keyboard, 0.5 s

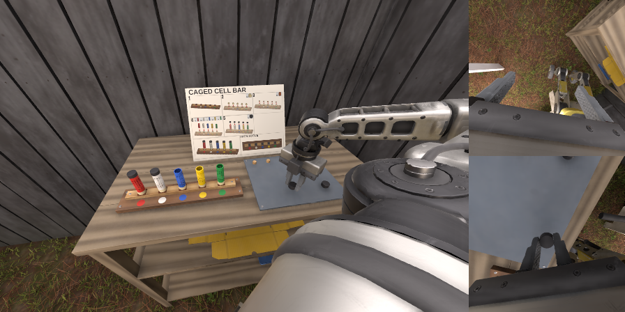R 188 379 336, 0 100 0, 67 0 -74, 24. L -447 116 -100, 0 100 0, 72 0 69, 110. Base. Head -44 38. Camera 434, 0 62 78, 100 0 0

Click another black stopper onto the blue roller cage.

R> a107 r38 s8 x24
